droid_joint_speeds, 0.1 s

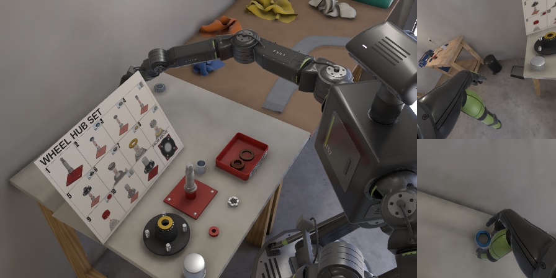R joints 88 55 -101 52 -104 44 -118, 650 -534 31, 23 21 -95, 65 -76 -2, 39, tips 15 10 124, 15 84 125, 7 43 74, -10 40 66, -22 39 60. L joints 51 73 -11 122 78 -101 34, 400 360 224, 0 0 -100, -100 0 0, 96, tips 15 12 123, 21 -106 124, 4 -106 125, -13 -107 122, -28 -104 102. Torso joints 337. Base. Camera 539 612 989, -11 -68 -72, -99 16 0

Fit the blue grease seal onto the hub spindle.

[-0.07, -0.01, -0.08, -0.01, 0.02, -0.12, 0.05, 0.59, 0.000, 0.000, 0.000, 0.000, 0.000, 0.000, 0.000, 0.000, 0.000, 0.000, 0.000, 0.000, 0.000, 0.000, 0.000, 0.00, 0.00, 0.00, 0.00, 0.00, 0.00, 0.00, 0.00, 0.000, 0.000, 0.000, 0.000, 0.000, 0.000, 0.000, 0.000, 0.000, 0.000, 0.000, 0.000, 0.000, 0.000, 0.000, 0.000, 0.000, 0.000, 0.00]
